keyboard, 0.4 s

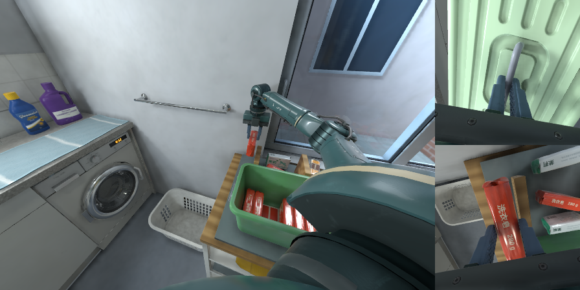R 174 375 595, 1 100 0, 95 -1 -32, 36. L -602 309 -103, -20 97 14, 79 24 -56, 9. Base. Camera 608, 0 58 81, 100 0 0

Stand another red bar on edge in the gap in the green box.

R> d8 r44 s99 i1 j1 x36 L> x9
